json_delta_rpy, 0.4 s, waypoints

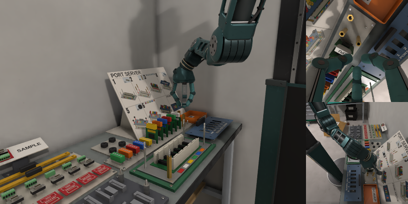R -13 -462 120, 1 1 -100, -57 82 0, 20, tips 0 -19 152, 16 9 153, -16 9 152. Base. Camera 415 270 320, -35 -91 -22, -93 37 -3

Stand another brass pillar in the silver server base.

{"arm": {"position": {"x": -12.0, "y": -17.1, "z": -27.1}, "rotation": {"roll": -0.3, "pitch": 0.5, "yaw": -1.9}, "thumb": {"thumb_x": 0.0, "thumb_y": 0.6, "thumb_z": 0.1}, "index": {"index_x": -0.3, "index_y": -0.5, "index_z": -0.6}, "middle": {"middle_x": 0.1, "middle_y": 0.4, "middle_z": 0.1}}}
